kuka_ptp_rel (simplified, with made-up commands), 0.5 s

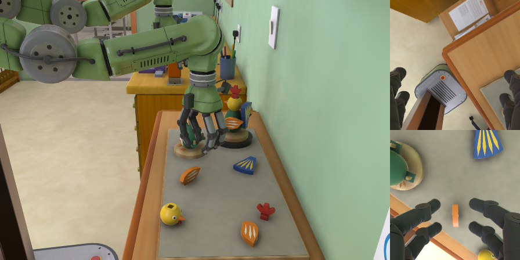R joints -8 -22 82 40 137 123 -160, 487 -143 102, 0 0 -100, 57 -82 0, 38, tips 19 -27 147, 18 27 146, -18 27 147, -18 -27 147. L joints 15 -32 94 50 119 148 -118, 441 294 194, 0 0 -100, 74 -67 0, 126, tips 18 74 147, 18 -74 147, -18 -74 147, -18 74 147. Torso joints 723. Base. Camera 341 -873 492, 16 89 -43, 99 -17 1

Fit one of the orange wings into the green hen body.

R: PTP_REL {A1 0.03, A2 2.77, A3 -9.64, A4 0.42, A5 5.41, A6 -9.72, A7 5.39}
R: GRIP(19.5)
R: SET_thumb({thumb_x 0.0, thumb_y 8.7, thumb_z -1.0})
R: SET_index({index_x 0.0, index_y -10.7, index_z -2.0})
R: SET_middle({middle_x 0.0, middle_y -10.9, middle_z -2.0})
R: SET_ring({ring_x 0.0, ring_y 10.9, ring_z -2.0})
L: PTP_REL {A1 0.02, A2 -0.07, A3 0.03, A4 0.06, A5 0.01, A6 0.00, A7 -0.02}
